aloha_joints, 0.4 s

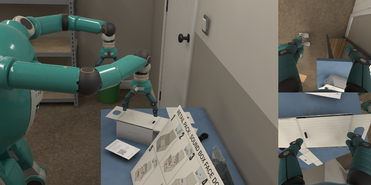R joints 93 32 -70 67 -95 89 82, 565 -58 123, 2 1 -100, -88 48 -1, 118, tips 0 -68 146, 12 67 147, -12 67 147. L joints 57 75 -41 108 85 -94 -135, 437 331 122, 0 -1 -100, 100 2 0, 118, tips 0 68 146, 12 -67 147, -12 -67 147. Torso joints 471. Base. Camera 420 -1280 834, 10 88 -46, 100 -9 4
[0.996, 1.309, -0.711, 1.887, 1.478, -1.639, -2.363, 0.94, 0.000, 0.068, 0.146, 0.012, -0.067, 0.147, -0.012, -0.067, 0.147, 1.625, 0.559, -1.227, 1.168, -1.653, 1.546, 1.436, 0.94, 0.000, -0.068, 0.146, 0.012, 0.067, 0.147, -0.012, 0.067, 0.147, 0.471, 0.000, 0.000, 0.000]

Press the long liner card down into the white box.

[0.996, 1.310, -0.711, 1.887, 1.478, -1.639, -2.363, 0.94, 0.000, 0.068, 0.146, 0.012, -0.067, 0.147, -0.012, -0.067, 0.147, 1.588, 0.548, -1.245, 1.160, -1.676, 1.507, 1.430, 0.94, 0.000, -0.068, 0.146, 0.012, 0.067, 0.147, -0.012, 0.067, 0.147, 0.471, 0.000, 0.000, 0.000]
